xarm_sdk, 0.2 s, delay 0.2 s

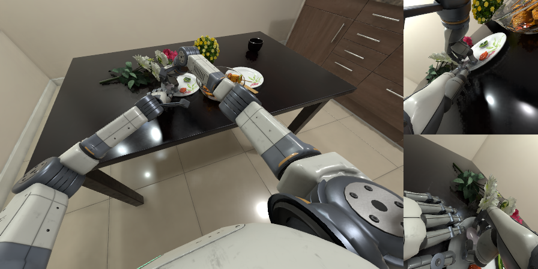R 682 -71 751, 12 7 -99, 86 49 13, 15, tips 17 27 105, 17 70 107, 6 44 69, -10 40 61, -21 39 55. L 573 -23 721, 27 -5 -96, -95 16 -27, 30, tips 55 -104 74, 27 -144 97, 4 -153 102, -17 -145 97, -40 -122 85. Camera 108 -25 1145, 55 -20 -81, -34 -94 0
right.set_servo_cartesian([682.4, -71.1, 751.3, 172.3, 0.1, 119.8])
right.set_gripper_position(132)
right.move_thumb(16.7, 26.9, 105.2)
right.move_index(17.0, 69.7, 106.8)
right.move_middle(6.0, 43.9, 68.8)
right.move_ring(-9.6, 40.2, 60.9)
right.move_little(-20.9, 39.3, 55.2)
left.set_servo_cartesian([573.4, -23.4, 721.3, -164.3, -0.3, -99.6])
left.set_gripper_position(266)
left.move_thumb(55.5, -103.6, 74.1)
left.move_index(26.6, -144.0, 96.6)
left.move_middle(4.0, -153.2, 102.3)
left.move_ring(-17.3, -145.3, 97.2)
left.move_little(-39.8, -122.4, 85.1)

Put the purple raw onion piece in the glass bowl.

right.set_servo_cartesian([681.7, -72.5, 759.0, 172.3, 0.0, 119.7])
right.set_gripper_position(96)
right.move_thumb(17.5, 29.7, 105.1)
right.move_index(17.0, 66.7, 106.9)
right.move_middle(6.0, 43.9, 64.8)
right.move_ring(-9.6, 41.1, 58.4)
right.move_little(-20.9, 39.8, 53.2)
left.set_servo_cartesian([573.6, -23.1, 718.4, -165.0, -0.1, -99.6])
left.set_gripper_position(244)
left.move_thumb(55.6, -103.6, 74.5)
left.move_index(26.6, -139.5, 101.0)
left.move_middle(4.4, -153.1, 102.0)
left.move_ring(-17.4, -144.8, 97.9)
left.move_little(-39.9, -122.4, 85.1)
